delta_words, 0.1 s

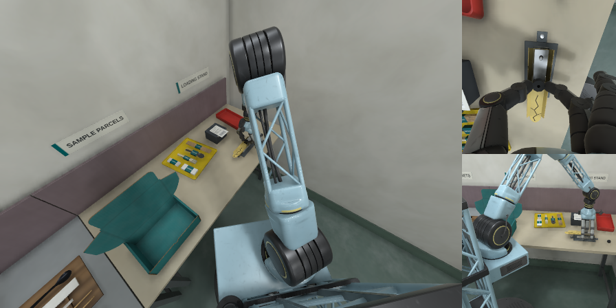R 103 739 731, 0 100 0, 82 0 -57, 20, tips 0 -23 175, 30 108 169, 0 20 178, -30 108 170. Camera 819, 0 77 64, 100 0 0

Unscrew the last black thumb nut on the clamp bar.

R up 1 away 1 ccw 26 close 15t500507498i500492505m500485495r500492505
